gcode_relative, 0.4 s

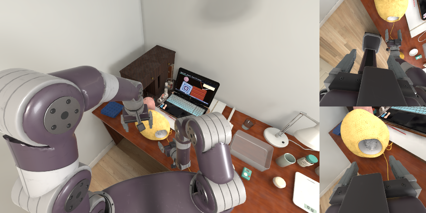R 402 -126 148, 79 20 -58, 15 -98 -14, 94. L 350 25 482, 0 0 -100, 0 -100 0, 94. Camera 17 -13 1024, 62 -10 -78, -17 -99 0

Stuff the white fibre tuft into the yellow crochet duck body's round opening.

M2
